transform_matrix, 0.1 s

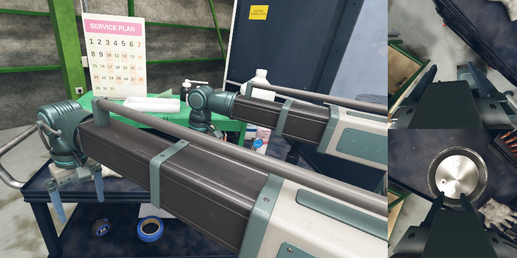R 609 -65 931, 0 0 -100, -30 -95 0, 40. L 692 270 930, 0 0 -100, 0 -100 0, 80. Camera 263 386 1346, 57 -70 -44, -75 -66 7
right matrix: 0.954 -0.299 -0.005 0.609 -0.299 -0.954 -0.003 -0.065 -0.004 0.004 -1.000 0.931; gripper: 0.040
left matrix: 1.000 0.000 -0.002 0.692 0.000 -1.000 0.000 0.270 -0.002 0.000 -1.000 0.930; gripper: 0.080

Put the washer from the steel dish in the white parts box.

right matrix: 0.940 -0.340 -0.006 0.608 -0.340 -0.940 -0.003 -0.064 -0.005 0.005 -1.000 0.930
left matrix: 1.000 0.000 -0.001 0.692 0.000 -1.000 0.000 0.269 -0.001 0.000 -1.000 0.930
